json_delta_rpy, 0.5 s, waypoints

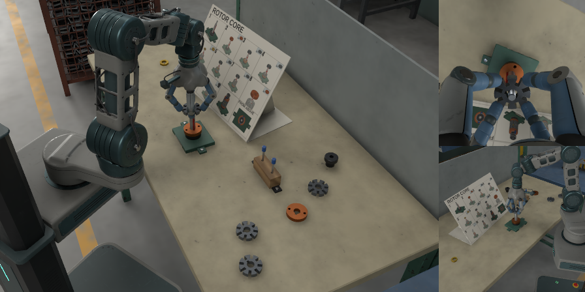R 426 -131 128, 2 1 -100, 79 61 2, 51, tips 0 -34 156, 35 0 157, 0 35 157, -34 0 156. Base. Camera -470 -881 1024, 60 43 -67, 58 -81 0

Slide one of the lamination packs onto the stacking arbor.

{"arm": {"position": {"x": 0.1, "y": 1.0, "z": -25.8}, "rotation": {"roll": 0.0, "pitch": -0.1, "yaw": 0.1}, "grip": 0.22, "thumb": {"thumb_x": 0.0, "thumb_y": 28.4, "thumb_z": -13.4}, "index": {"index_x": -44.0, "index_y": 0.0, "index_z": -26.6}, "middle": {"middle_x": 1.0, "middle_y": -45.0, "middle_z": -27.0}, "ring": {"ring_x": 43.1, "ring_y": 0.0, "ring_z": -26.2}}}
